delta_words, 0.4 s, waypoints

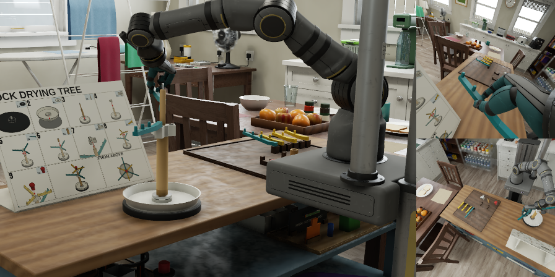R -129 234 1639, -29 89 36, 79 1 61, 1, tips 19 29 104, 14 48 106, 5 37 52. Base. Camera 495, 0 21 98, 100 -2 0

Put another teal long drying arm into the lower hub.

R left 44 down 6 near 88 cw 1 close 1t500516494i502484493m500500501 B500500500
